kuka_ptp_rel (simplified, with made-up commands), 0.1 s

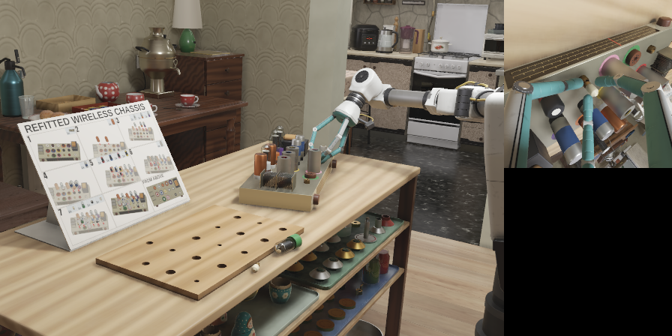R joints 75 64 -67 51 -59 84 91, 662 -435 77, 22 61 -76, 25 71 65, 21, tips 0 -15 198, 16 9 199, -16 9 198. Torso joints 254. Base. Camera -108 1177 548, 51 -81 -28, -84 -54 3

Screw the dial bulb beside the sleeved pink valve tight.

GRIP(26.4)
SET_thumb({thumb_x 0.0, thumb_y -1.3, thumb_z 0.8})
